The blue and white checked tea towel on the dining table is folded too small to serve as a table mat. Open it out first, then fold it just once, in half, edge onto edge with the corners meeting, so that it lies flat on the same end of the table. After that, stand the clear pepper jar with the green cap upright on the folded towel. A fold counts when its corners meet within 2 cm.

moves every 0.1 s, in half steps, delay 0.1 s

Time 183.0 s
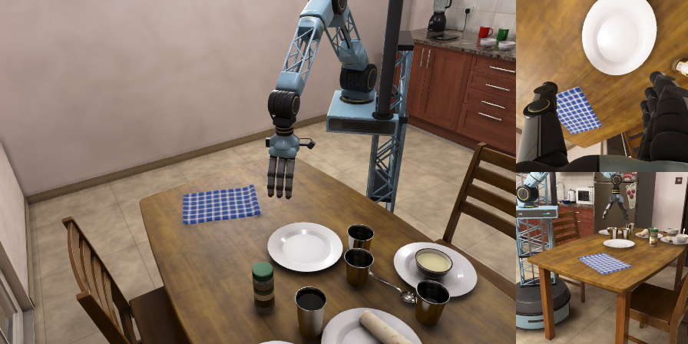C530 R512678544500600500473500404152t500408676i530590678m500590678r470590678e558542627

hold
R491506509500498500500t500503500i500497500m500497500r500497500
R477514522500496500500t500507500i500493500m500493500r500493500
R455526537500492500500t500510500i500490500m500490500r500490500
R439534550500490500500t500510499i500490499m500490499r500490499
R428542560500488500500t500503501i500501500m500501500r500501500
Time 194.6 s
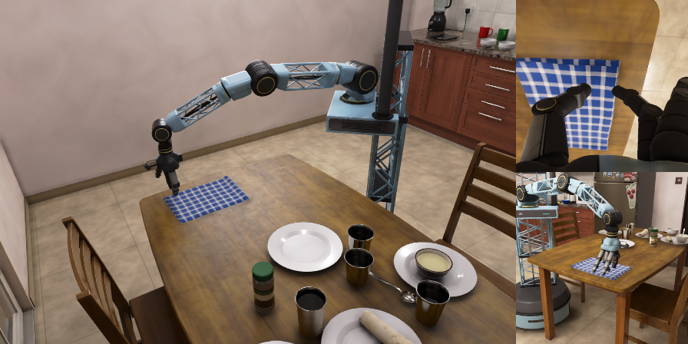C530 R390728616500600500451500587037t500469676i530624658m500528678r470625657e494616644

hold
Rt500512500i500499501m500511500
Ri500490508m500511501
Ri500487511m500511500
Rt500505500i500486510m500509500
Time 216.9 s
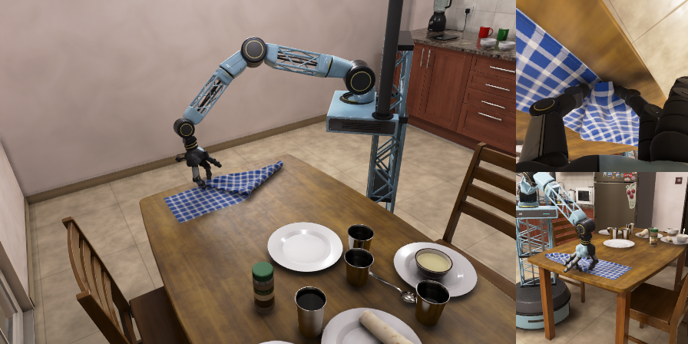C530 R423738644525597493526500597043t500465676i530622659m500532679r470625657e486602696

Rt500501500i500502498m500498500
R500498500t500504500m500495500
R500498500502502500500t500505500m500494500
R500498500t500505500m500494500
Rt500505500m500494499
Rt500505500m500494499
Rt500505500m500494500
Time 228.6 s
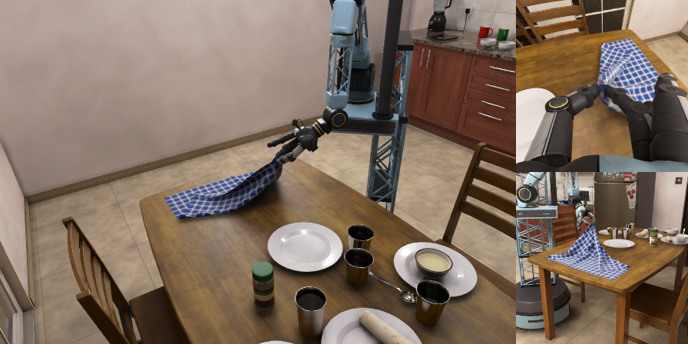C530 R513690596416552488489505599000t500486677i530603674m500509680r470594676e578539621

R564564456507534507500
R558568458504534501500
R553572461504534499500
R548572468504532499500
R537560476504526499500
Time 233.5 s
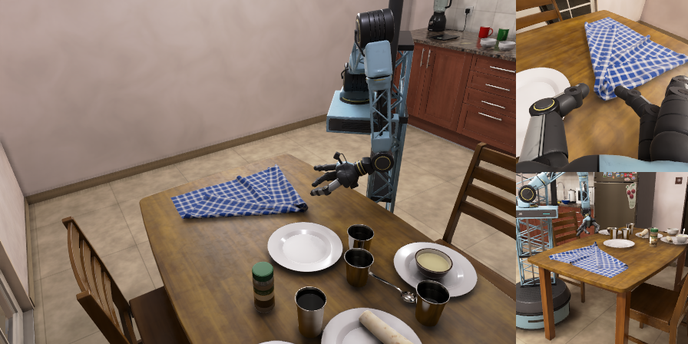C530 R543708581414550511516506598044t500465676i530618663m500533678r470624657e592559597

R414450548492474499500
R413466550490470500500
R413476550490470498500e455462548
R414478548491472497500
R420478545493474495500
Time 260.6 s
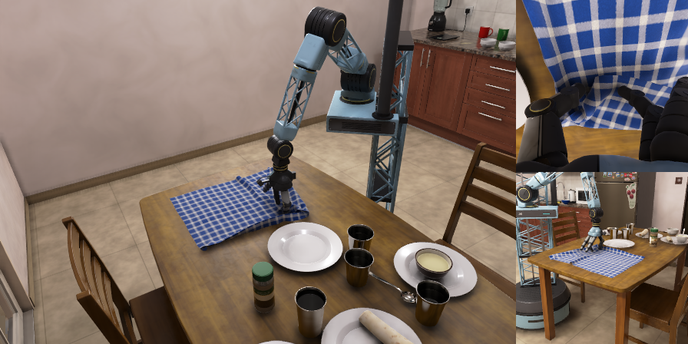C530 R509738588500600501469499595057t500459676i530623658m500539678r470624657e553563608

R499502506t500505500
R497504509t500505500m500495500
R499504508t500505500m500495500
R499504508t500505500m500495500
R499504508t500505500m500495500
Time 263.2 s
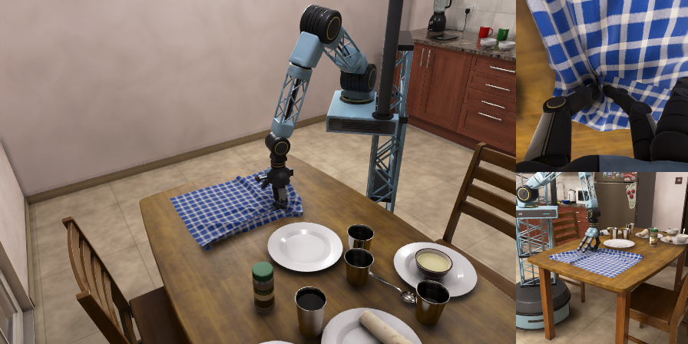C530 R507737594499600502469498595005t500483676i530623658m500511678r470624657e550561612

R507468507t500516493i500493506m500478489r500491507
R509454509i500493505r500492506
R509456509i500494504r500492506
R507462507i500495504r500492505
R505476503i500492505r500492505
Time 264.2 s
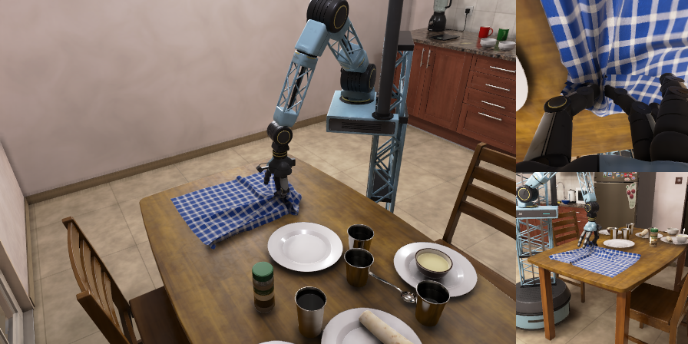C530 R510727596499600502470498595001t500486676i530602673m500510678r470601673e556553616

Ri500494503r500495502
R500502500
R493518497i500498501
R489534492i500498500
R489540492
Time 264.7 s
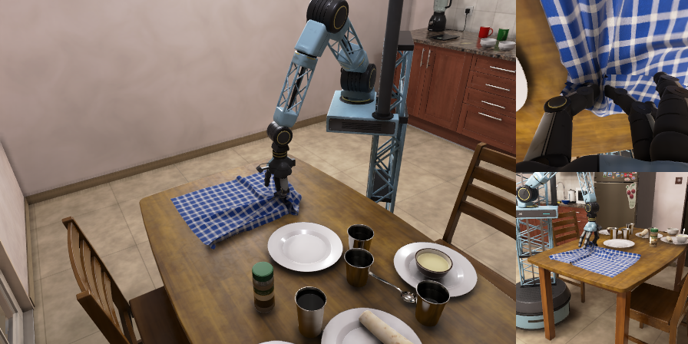C530 R509729596499600502470498595001t500486676i530596676m500510678r470595676e554556614

R491536493
R498532498
R500528498
R500516498
R500504500
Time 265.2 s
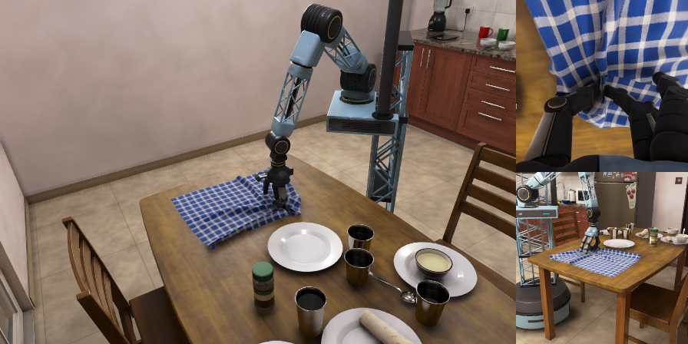C530 R508737594500600502469498595001t500486675i530594676m500510678r470595676e550561612

hold
hold
hold
R500502498t500510495i500503499m500483491r500503499
R499504494500502498500t500495499i500515493m500501497r500513493
R499504494t500479500i500519490m500522500r500522487
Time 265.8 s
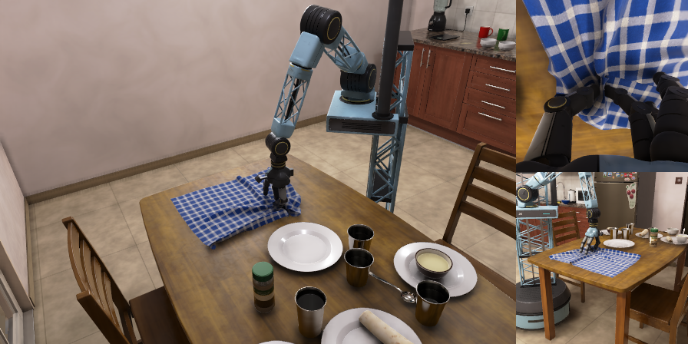C530 R508738594500600502470498595002t500485675i530599674m500510677r470599674e550562612

R501502494t500473501i500521487m500529501r500521487
R503500495t500472501i500516489m500529502r500515489
R503502493t500477500i500512490m500522500r500510492
R503502493t500483500m500515500
R503502495m500511500
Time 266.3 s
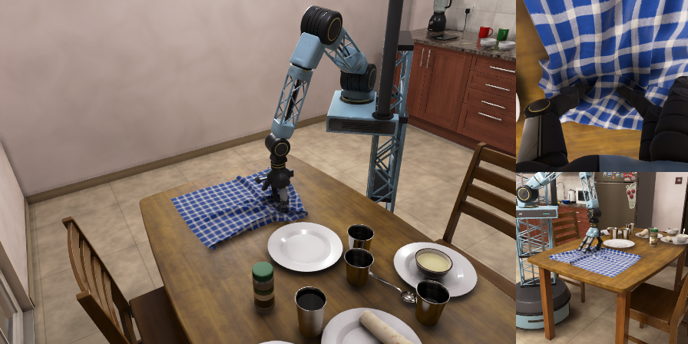C530 R508738592500600502470499595066t500454675i530621660m500543677r470624658e550562611

R503502495t500502500i500503497m500496500r500499500
R503502493t500513499i500499500m500483498r500496503
R503502493t500519498i500496503m500474496r500493506
R503502493t500518498i500494505m500477496r500492506
R503500493t500513498i500494504r500492506
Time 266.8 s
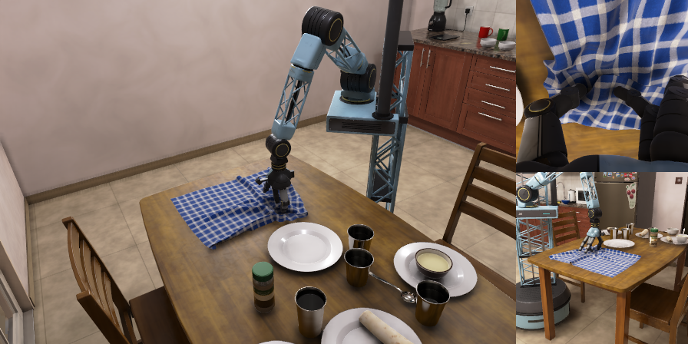C530 R508738591500600501470499595035t500466674i530614666m500523674r470618662e551562610

R503500493t500492502i500511491m500516504r500507495
R503500493t500488503i500511491r500509493
R501500494t500489502
R501502494t500491501i500504496m500508501r500503497
R503502493
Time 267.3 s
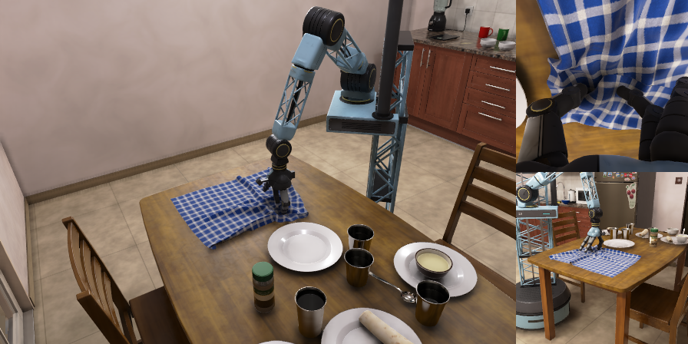C530 R509738589500600501470499595055t500460676i530623658m500538678r470624658e552563609

R503502493t500494501m500503501
R503502493i500504496m500502500
Rm500501500
R502502498t500498500
Rt500499500
Rm500499500
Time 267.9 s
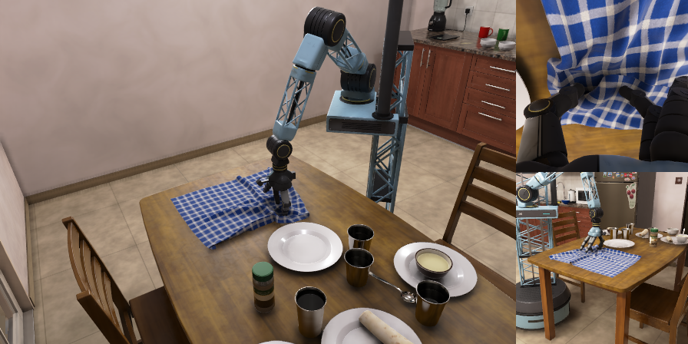C530 R509738588500600501470499595062t500456676i530621660m500542678r470624657e553563608

hold
Rt500500501m500498500
Rt500501500
Rm500498500
Rt500501500
Rt500501500m500498500
R500502500
Rt500502500
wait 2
R502488502
R502472502498498502500t500502500
R500462502t500501500
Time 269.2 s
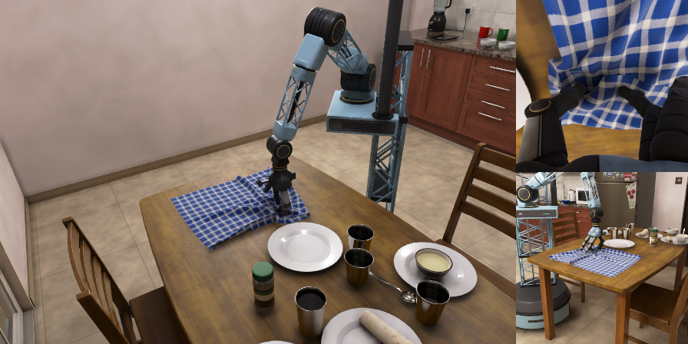C530 R509736587500600501470499595057t500458676i530621660m500539678r470624657e554561609

R500464502m500501500
R500478500
hold
hold
hold
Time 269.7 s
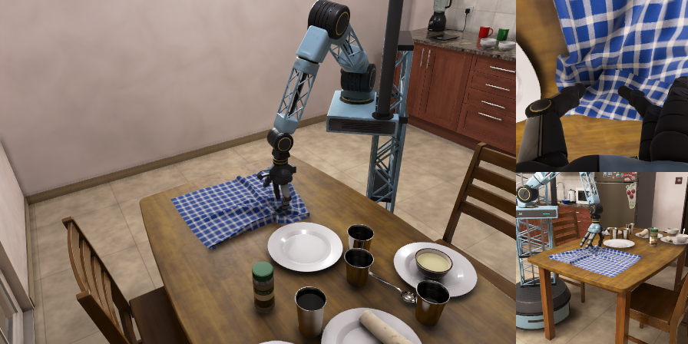C530 R509730587499600501469499595057t500459676i530621660m500540678r470624657e557557611

Rt500508501i500499501m500505500
Ri500492506
Rt500509501i500493506
Rt500510500i500492506
Rt500510499i500491506
Rt500510499i500491506
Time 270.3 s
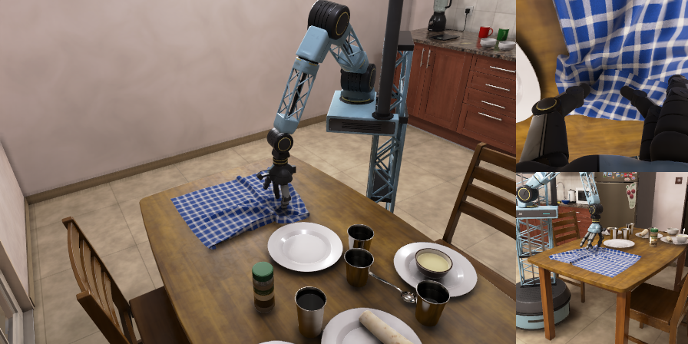C530 R509730587499600501469499595051t500470677i530613667m500544678r470624657e557557611

Rt500508499i500491505
Ri500491505
Ri500491505
Ri500491505
Ri500491504
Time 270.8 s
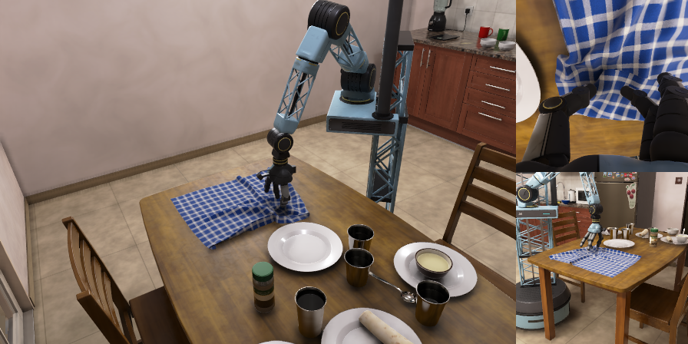C530 R509730587499600501469499595042t500479676i530599675m500544678r470624657e557557611

Ri500491504
Ri500490504
R498502498500500498500i500490504
R493506493503500493500i500490503
R491508491504500489500i500492503
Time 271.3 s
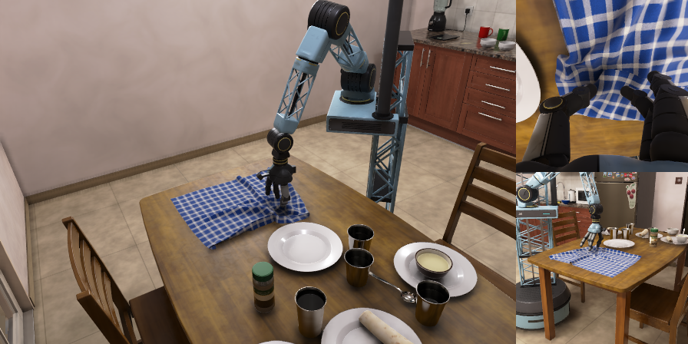C530 R509731587500600501469500595042t500479676i530584681m500544678r470624657e556558611

R490508489506500489500i500494502
R493506495505500491500i500495501
R495504497i500497500
Ri500498500
Ri500497500
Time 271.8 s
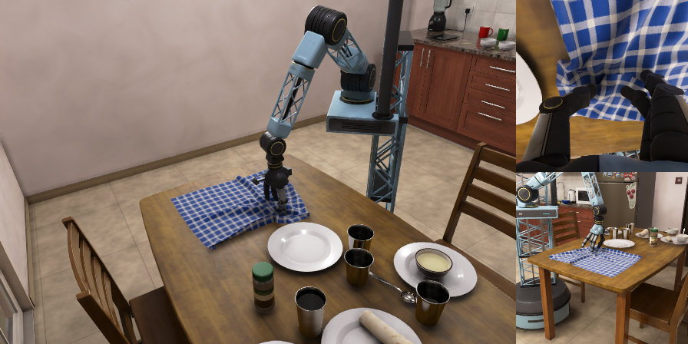C530 R507732586507600504469498595042t500479676i530575684m500544678r470624657e554562609

Ri500496501
Ri500496500
Ri500496500
Ri500497500
Ri500496500
Ri500504498
Ri500496500
Ri500495500
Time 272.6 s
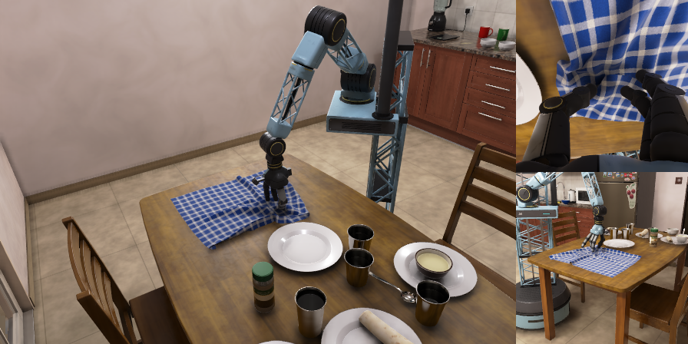C530 R507732586507600504469498595042t500479676i530569683m500544678r470624657e554562609

Ri500493501
Ri500494500
Ri500495500
hold
Ri500496500
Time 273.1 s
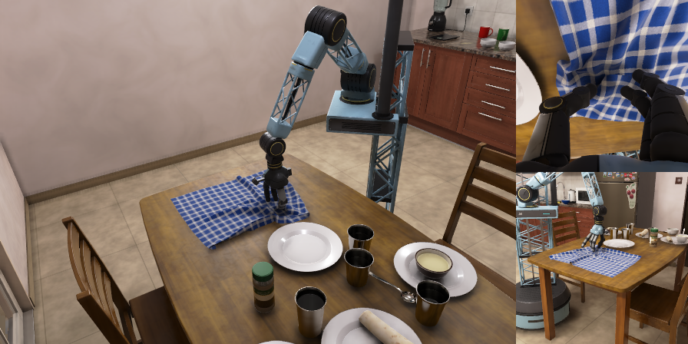C530 R507732586507600504469498595042t500479676i530559684m500544678r470624657e554562609

hold
Ri500497500
Ri500497499
hold
Ri500498499
Ri500497499
R502504500i500497499
R502516500i500497499
R502526500i500496499
R500528500
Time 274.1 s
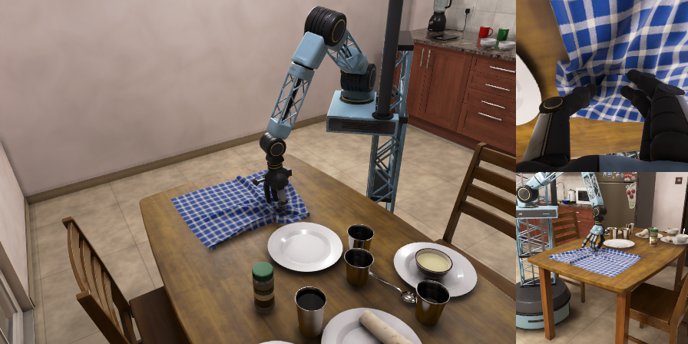C530 R508734586507600504469498595042t500479676i530551682m500544678r470624657e552564608

R500518500500500502500i500496499
hold
R500508500i500497500
Ri500498500
hold
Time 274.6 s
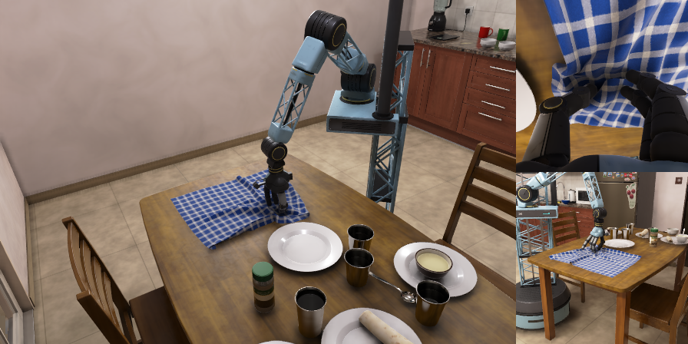C530 R508737586505600505470497595042t500479676i530549680m500544678r470624657e553566606

hold
R500502500
R500498500
R496496499
R492496499
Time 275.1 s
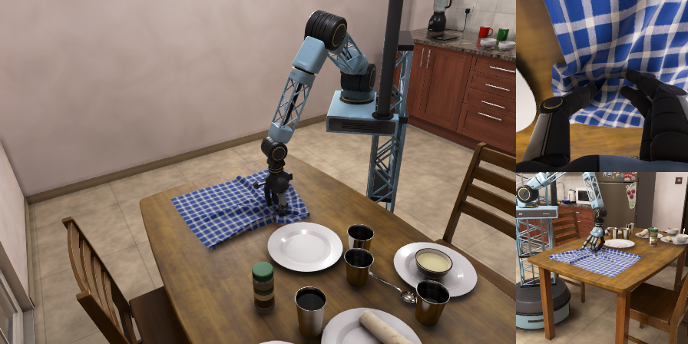C530 R508737585506600505469497595042t500479676i530548680m500544678r470624657e553565606

R492498499498500498500
hold
R500502500
hold
hold
R500502500
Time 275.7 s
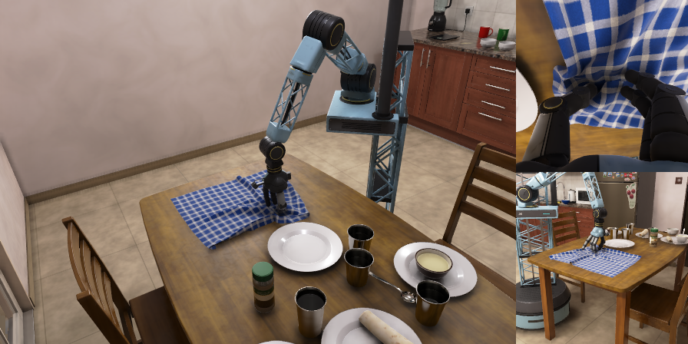C530 R506737585506600504470498595042t500479676i530547680m500544678r470624657e552565607

R500504500500500502500
R500506500
R500508500
hold
R500506500
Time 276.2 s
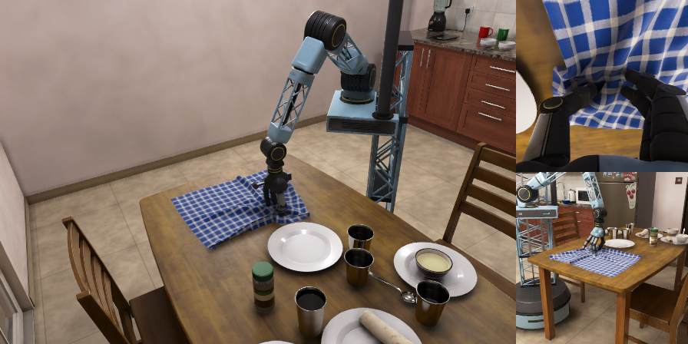C530 R506737585505600505470497595042t500479676i530547680m500544678r470624657e553566606

Ri500499500
R500506500498498498500
hold
hold
R500508502493500507500
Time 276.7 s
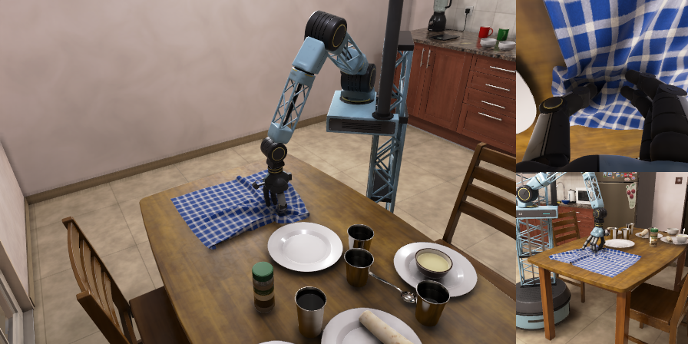C530 R507737585504600505469496595042t500479676i530548679m500544678r470624657e553566606

R503508504488500516500
R503508504
R500508502495500505500
hold
hold
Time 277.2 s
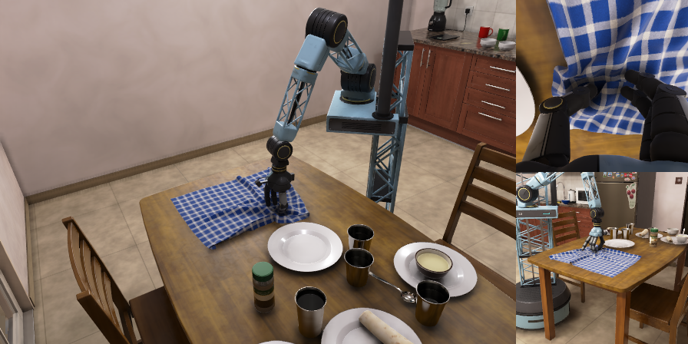C530 R507738585496600500470498595041t500480676i530547680m500544678r470624657e554563607

Rt500499501
hold
R498506500500500498500t500498501
R498506502499500496500
hold
Rt500497501
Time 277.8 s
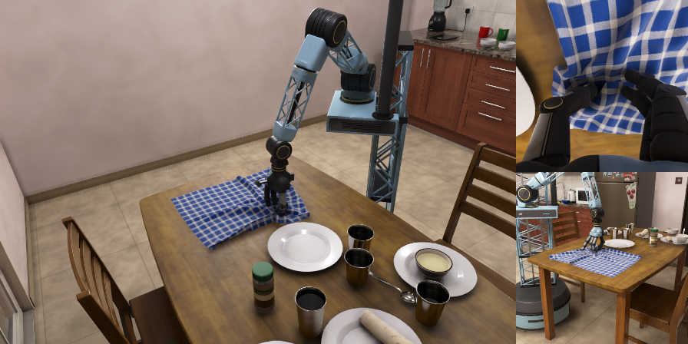C530 R507738585498600501470499595041t500479676i530547679m500544678r470624657e553564607

R500506500t500498501
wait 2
Rt500499500m500496501
Rt500500499m500491499
Rt500510499
Rt500510499m500491499
Rm500491498
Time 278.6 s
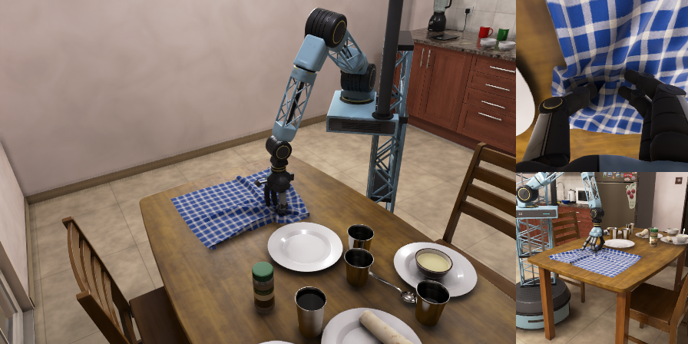C530 R507738585497600501470498595031t500483676i530547679m500537677r470624657e554564607

Rt500505499m500491498
Rm500491498
Rm500491498
Rm500491498
Rm500491497
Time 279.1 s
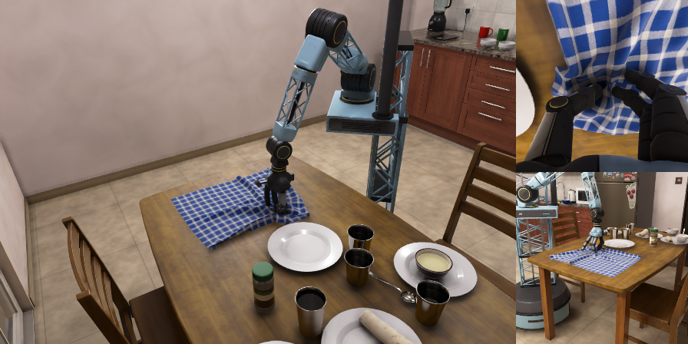C530 R507738585497600501470498595013t500489675i530547679m500526675r470624657e554564607

Rm500492497
Rm500492498
Rm500493498
Rm500493499
Rm500493498
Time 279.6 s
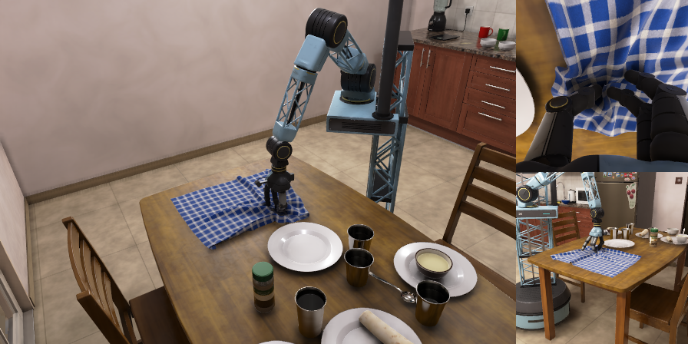C530 R507738585497600501470498595005t500489675i530547679m500517672r470624657e554564607

Rm500493498
Rm500493498
Rm500493498
hold
Rm500493497
Rm500493497
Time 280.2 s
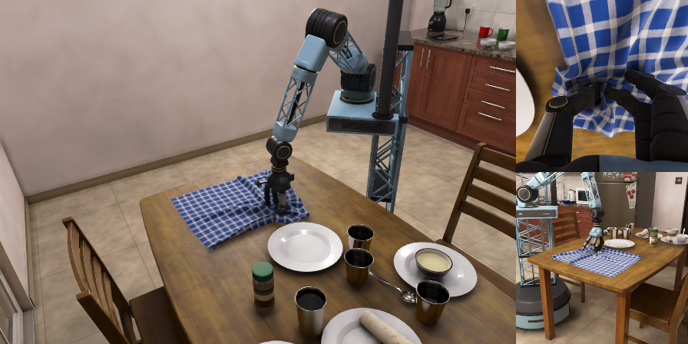C530 R507738585497600501470498595001t500488675i530547679m500513672r470624657e554564607

Rt500503499
Rt500505499m500493497
R500502500t500506498
R500500500t500507498
hold
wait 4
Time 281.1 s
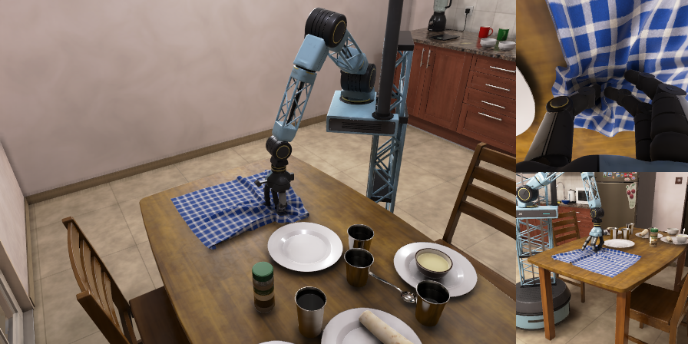C530 R507738585498600500470499595001t500489675i530547679m500513672r470624657e554563608

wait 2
R503480504500500498500
R505460507499500496500
R505448507499500496500
R505454509499500496500
R503472506
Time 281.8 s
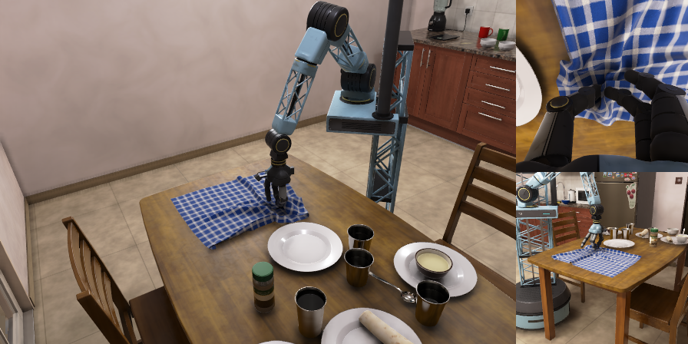C530 R508729587500600500470500595001t500489675i530546680m500513672r470624657e556557612

hold
hold
hold
hold
hold
Rt500515492
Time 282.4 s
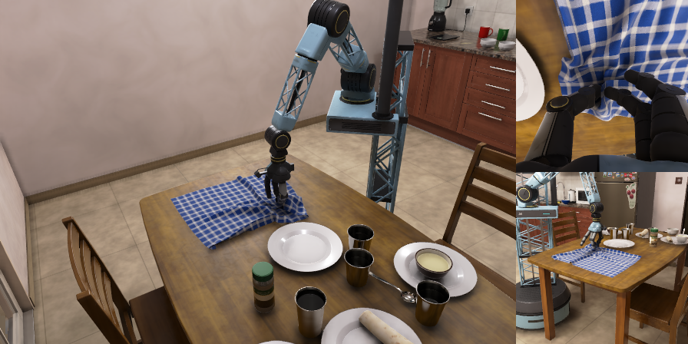C530 R508728587500600500470500595001t500490674i530546680m500515672r470624657e557556612

Rt500513493
Rt500512493
Rt500511494
Rm500492496
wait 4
R507500505496502511500
R515502508489502522500
R522500513485502531500
R521496517481504533500
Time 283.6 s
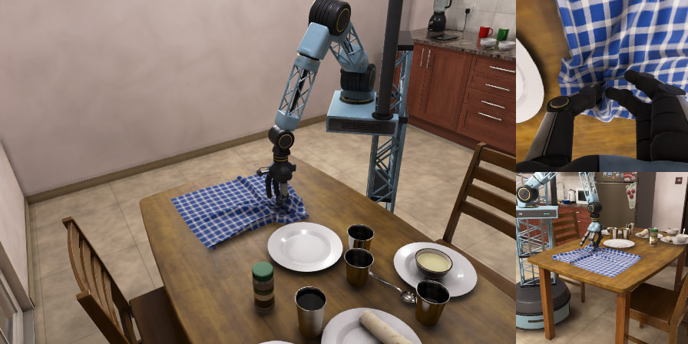C530 R510728588491599496470501595001t500491674i530546680m500515671r470624657e558553615

R530484522482504539500
R541468526484504543500
R557456530489502546500e553468504
R566452534495502547500e567478489
R573456539501502546500e571490477
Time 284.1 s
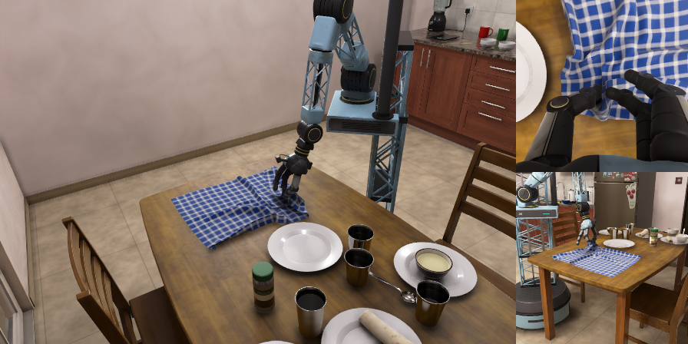C530 R518721593457589484471503596001t500491674i530546680m500515671r470624657e566545619

R579462540507502543500e558504469
R583474540514500538500e539520462
R585484537519498533500e531534451
R590500534519500531500e551554427
R592512530515502532500e581574406
